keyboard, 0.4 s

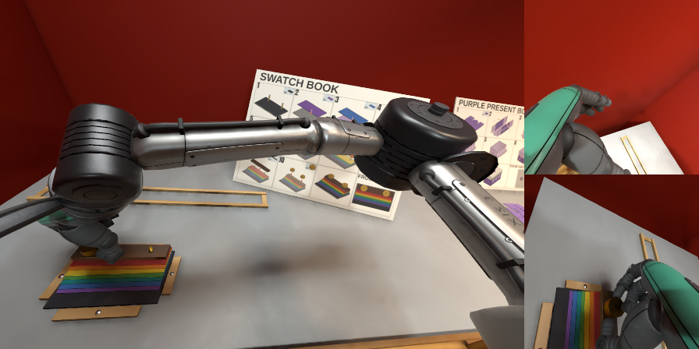R -219 282 152, 1 100 1, -94 1 35, 16, tips 17 25 106, 17 69 108, 6 43 74, -10 40 66, -21 39 59. L -335 -81 -135, 20 36 91, 98 -10 -18, 96, tips 15 12 123, 21 -106 124, 4 -106 125, -13 -107 122, -28 -104 102. Base. Head -20 14. Camera 305, 7 57 82, 99 -13 0

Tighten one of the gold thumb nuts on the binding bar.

R> a3 f1 s1 q42
